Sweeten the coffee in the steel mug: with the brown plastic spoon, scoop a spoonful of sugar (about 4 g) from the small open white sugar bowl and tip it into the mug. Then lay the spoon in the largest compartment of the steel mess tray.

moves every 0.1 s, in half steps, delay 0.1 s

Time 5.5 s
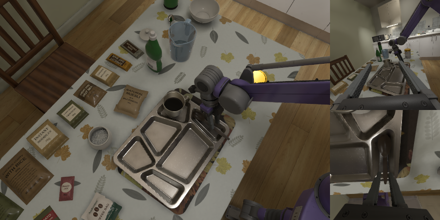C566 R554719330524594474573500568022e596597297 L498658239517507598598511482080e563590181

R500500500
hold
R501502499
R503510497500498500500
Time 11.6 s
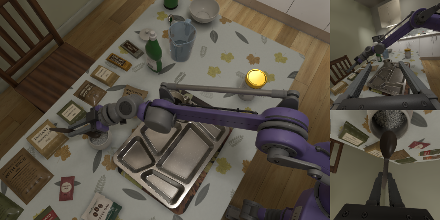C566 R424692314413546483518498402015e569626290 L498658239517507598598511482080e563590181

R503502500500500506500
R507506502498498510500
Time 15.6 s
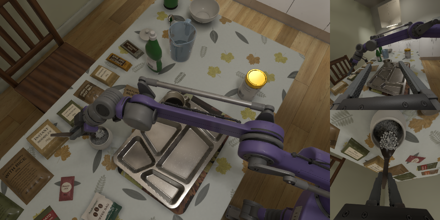C566 R424699313434574486518498402015e563641289 L498658239517507598598511482080e563590181

hold
hold
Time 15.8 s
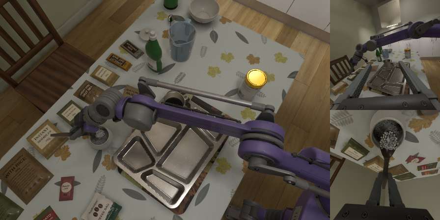C566 R424699313434574486518498402015e563641289 L498658239517507598598511482080e563590181

hold
R511502503502498496500
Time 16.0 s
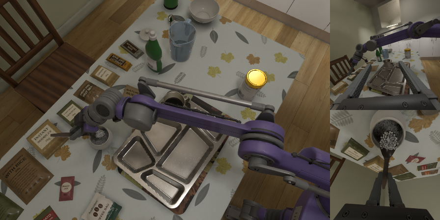C566 R424699313434574486518498402015e563641289 L498658239517507598598511482080e563590181

R524504508502496490500
R539504513503494486500
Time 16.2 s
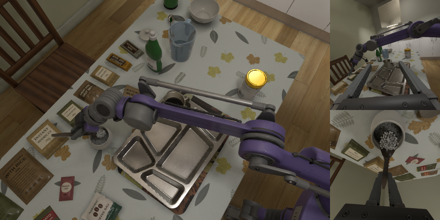C566 R427700315437577486520498402015e564640290 L498658239517507598598511482080e563590181

R550506516504492483500
R564506520504488480500
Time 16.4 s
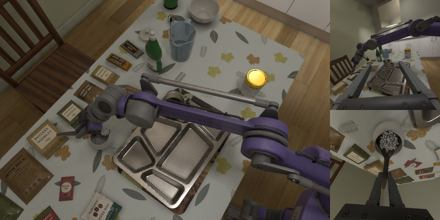C566 R433701316443581485523498403015e565636290 L498658239517507598598511482080e563590181

R577508525504486478500
R582506525505486479500
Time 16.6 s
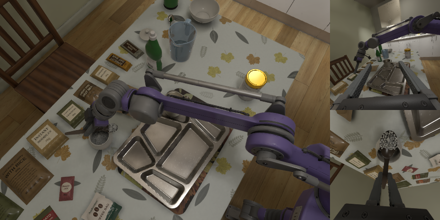C566 R439701319448584484527498404015e567631292 L498658239517507598598511482080e563590181

R584504526505486482500
R585504528505486485500
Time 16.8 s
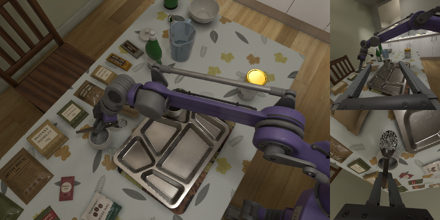C566 R450702322456588483533499406015e570625293 L498658239517507598598511482080e563590181

R585504528503486489500
R586502529503486492500
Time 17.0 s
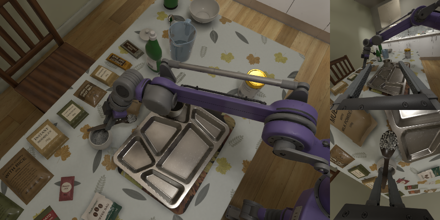C566 R457702325459589483536499407015e574619294 L498658239517507598598511482080e563590181

R588500528502484493500
R588498528500484497500
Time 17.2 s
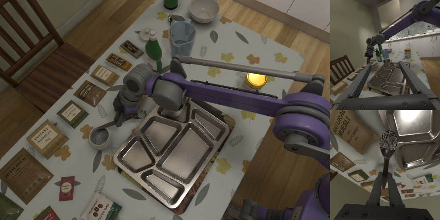C566 R466702328462590481541499409015e578614295 L498658239517507598598511482080e563590181

R585498528499486499500
R578498526500486500500
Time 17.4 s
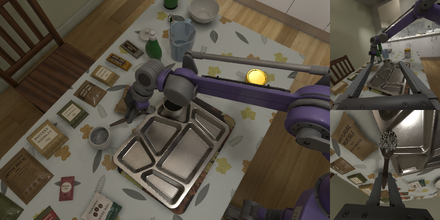C566 R475702331463590479546498411015e582609296 L498658239517507598598511482080e563590181

R570498523499488501500
R559498520497490503500
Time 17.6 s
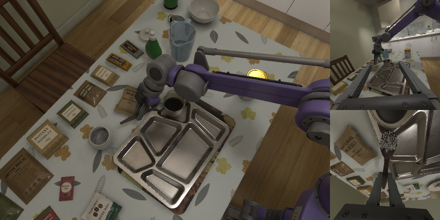C566 R483702334463590477550499413015e586606297 L498658239517507598598511482080e563590181

R547498516497492503500
R532498511499494501500
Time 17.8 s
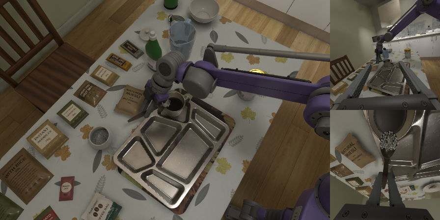C566 R488701335463589475553498415015e588604298 L498658239517507598598511482080e563590181

R522498507
R510500502500498500500
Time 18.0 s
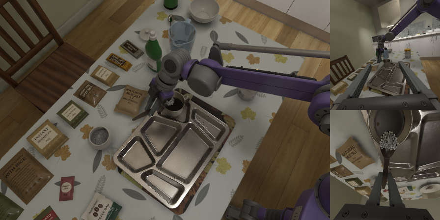C566 R491701336463589474554498416015e590603298 L498658239517507598598511482080e563590181

hold
hold
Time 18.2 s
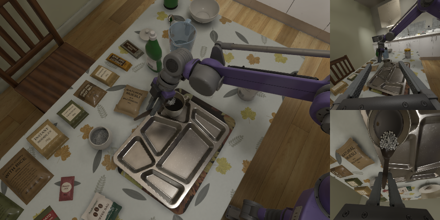C566 R491701336463589474554498416015e590603298 L498658239517507598598511482080e563590181

hold
hold
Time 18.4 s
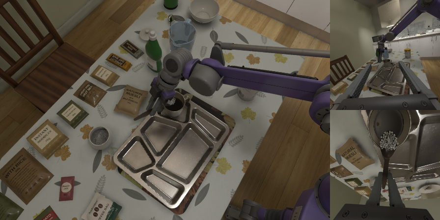C566 R491701336463589474554498416015e590603298 L498658239517507598598511482080e563590181

R500500500
R500498500497500503500
R501494501494500508500
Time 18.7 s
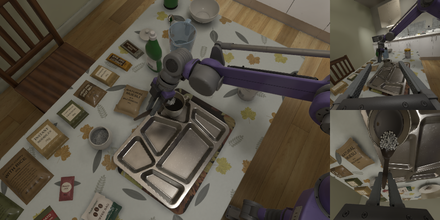C566 R491701336463589474554498416015e590603298 L498658239517507598598511482080e563590181

R503488503491500514500
R503482503486500523500
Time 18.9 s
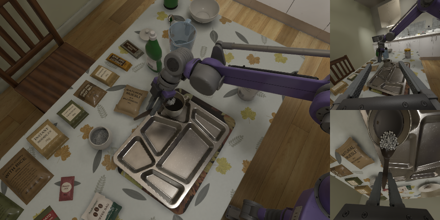C566 R491700337458586471554498416015e591602299 L498658239517507598598511482080e563590181

R504478502483500529500
R507476505480500532500
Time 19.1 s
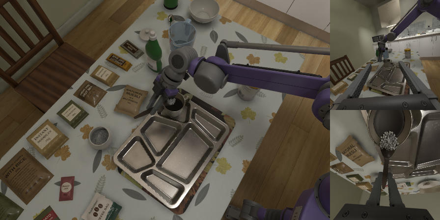C566 R492698337452581467554498416015e593601300 L498658239517507598598511482080e563590181

R511476506477500532500
R514476509479500533500
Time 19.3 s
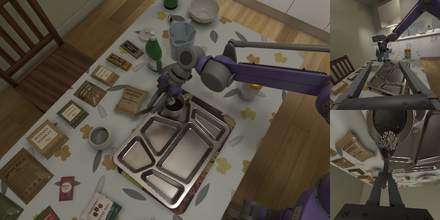C566 R492696337443572461555498416015e594602303 L498658239517507598598511482080e563590181

R515476511479500533500
R515476511479500533500
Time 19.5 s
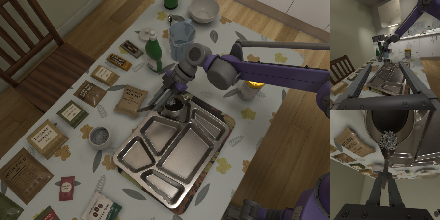C566 R494693338435561456555498416015e596602305 L498658239517507598598511482080e563590181

R518478511477500534500
R521480514477500534500
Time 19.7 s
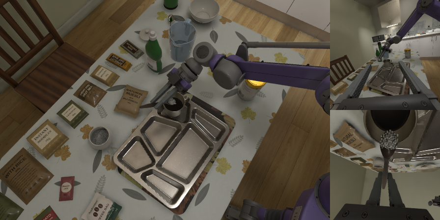C566 R496691339428549452555498416015e596604309 L498658239517507598598511482080e563590181

R522482515479500533500
R525482515480498532500
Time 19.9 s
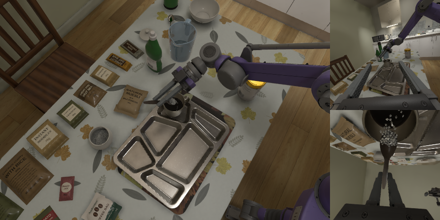C566 R498688341422535448555498416015e597608312 L498658239517507598598511482080e563590181

R523484514482498530500
R521488514483500526500
